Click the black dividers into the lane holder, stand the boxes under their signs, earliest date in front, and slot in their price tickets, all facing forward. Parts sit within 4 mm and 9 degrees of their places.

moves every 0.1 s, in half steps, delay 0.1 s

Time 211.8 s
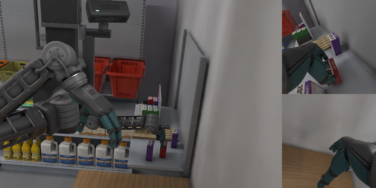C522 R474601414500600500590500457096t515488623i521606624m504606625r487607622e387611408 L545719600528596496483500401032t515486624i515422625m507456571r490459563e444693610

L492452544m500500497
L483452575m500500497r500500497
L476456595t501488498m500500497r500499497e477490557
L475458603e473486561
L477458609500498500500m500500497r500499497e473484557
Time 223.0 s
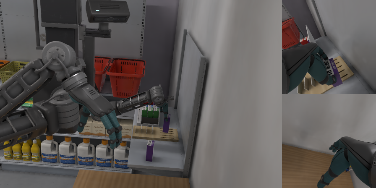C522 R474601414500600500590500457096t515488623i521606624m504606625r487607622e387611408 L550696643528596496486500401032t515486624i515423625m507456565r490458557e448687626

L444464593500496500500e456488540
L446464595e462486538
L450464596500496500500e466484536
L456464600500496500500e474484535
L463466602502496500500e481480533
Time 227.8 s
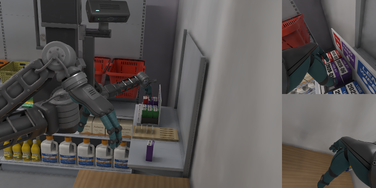C522 R475601414500600500590500457096t515488623i521606624m504606625r487607622e387611408 L530703732528596501495502400039t516491624i515417625m507456573r490460565e442673650

L493490396
L493496384498502498500
L495498382498502496500
L495500382498504496500e462534454
L495502382e464528456
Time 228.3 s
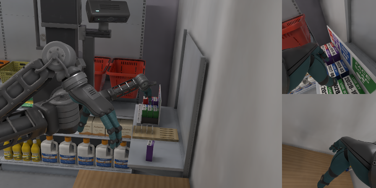C522 R474601414500600500590500457096t515488623i521606624m504606625r487607622e387611408 L529702707530596500495502400039t516491624i515417625m507456574r490460566e434681642

L495504382498504498500e468526455
L495504382498504496500m500500501e472526451
L495504382498504496500e474524451
L495504382500504496500e476520453
L497504382500504496500e478518455
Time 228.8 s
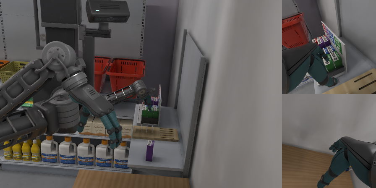C522 R474601414500600500590500457096t515488623i521606624m504606625r487607622e387611408 L528702674533594498491501400039t516491624i515417625m507456574r490460566e424689627

L495504382498504496500e480516455
L495502384498504496500e484514455
L495504384498504496500e486512455
L497504382498504496500e488512454
L495504382498504496500e490510454
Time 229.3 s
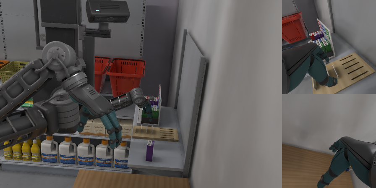C522 R474601414500600500590500457096t515488623i521606624m504606625r487607622e387611408 L527703647536593497488501401039t516491624i515417625m507456574r490460566e420692618

L495504382e493504476
L495504384500504496500e498500492
L495506384e501504484
L495508382498504496500e511506483
L497508382e519504487
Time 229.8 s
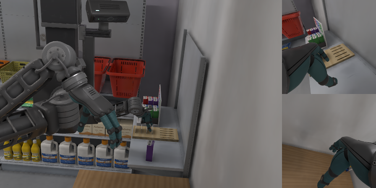C522 R474601414500600500590500457096t515488623i521606624m504606625r487607622e387611408 L526704616539592496485502401039t516491624i515417625m507456574r490460566e419693611

L497510392498504498500e519506477
L496516412e511506467
L495522436e503504472
L499516468
hold
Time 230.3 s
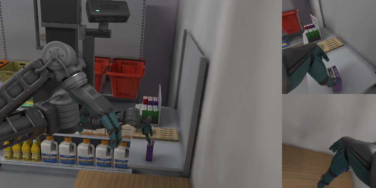C522 R474601414500600500590500457096t515488623i521606624m504606625r487607622e387611408 L525708590540591494484501401039t516491624i515417625m507456574r490460566e422694605

hold
hold
L500516502
L502530502
L502538502e499498520
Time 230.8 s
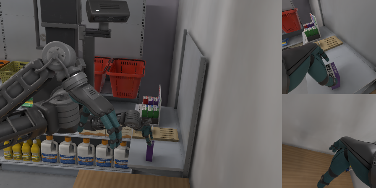C522 R475601414500600500590500457096t515488623i521606624m504606625r487607622e387611408 L525711590540591494483500401039t516491624i515417625m507456574r490460566e422694604

L500532500e508496534
L500518502e507496528
L500506500e503498512
hold
hold
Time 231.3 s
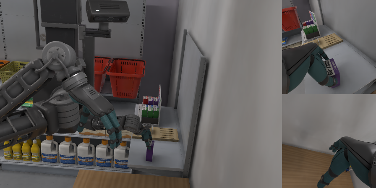C522 R474601414500600500590500457096t515488623i521606624m504606625r487607622e387611408 L525716590540591494483500401039t516491624i515417625m507456574r490460566e422694609

Lt499495500i500505500
hold
Lt500495500i500505500
Lt500501500i500505500
Lt500497500i500504500m500500499
Lt501492499i501507499m500500497r500500498
L500498500t501487499i501510499r500500497
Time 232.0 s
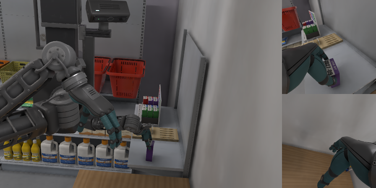C522 R474601414500600500590500457096t515488623i521606624m504606625r487607622e387611408 L525716590540591494483500401034t515488624i515422626m507456574r490460566e422694609

L500482504m500500497
L501464514t500487499i501512498m500500497r500500497
L500456540i501513498m500500497r500500497
L497458570m500500497
L496462594m500500497r500499497e484488553
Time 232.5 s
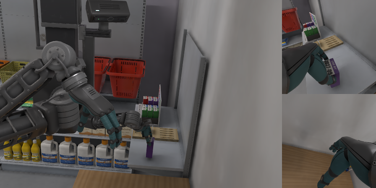C522 R475601414500600500590500457096t515488623i521606624m504606625r487607622e387611408 L525709596540591493483500401031t515486624i515423625m507456569r490460561e422693613

L497464604e483484559
L497464608500498500500t501488499m500500497r500499497e483482557
L495466608e480480551
L495466610502496500500e480480547
L495466610m500499498r500499499e482478543
